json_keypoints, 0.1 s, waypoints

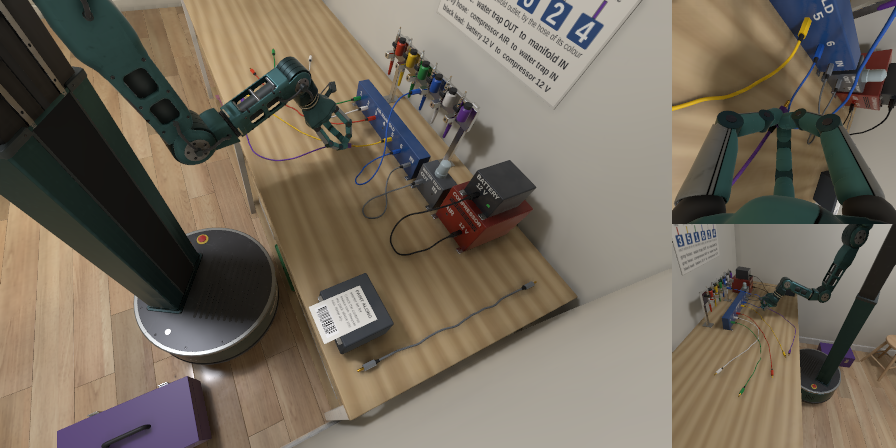R 465 255 831, 72 -11 -69, 36 -79 50, 0, tips 0 -10 148, 1 0 144, -9 5 150. Base. Camera 441 -419 1432, 3 55 -84, 99 9 9
{"arm": {"points": [379.2, 268.2, 913.3, 461.5, 262.9, 825.6, 468.7, 247.1, 835.6], "thumb": [0.0, -10.3, 148.4], "index": [0.7, 0.4, 143.9], "middle": [-9.3, 5.4, 149.5]}, "base": [0.0, 0.0, 0.000]}

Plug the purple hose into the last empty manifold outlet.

{"arm": {"points": [413.7, 301.4, 897.7, 485.0, 340.7, 805.4, 517.2, 303.8, 831.0], "thumb": [-1.0, 16.7, 129.3], "index": [-24.1, -14.5, 116.9], "middle": [29.7, -14.6, 106.5]}, "base": [0.1, 0.0, 0.000]}
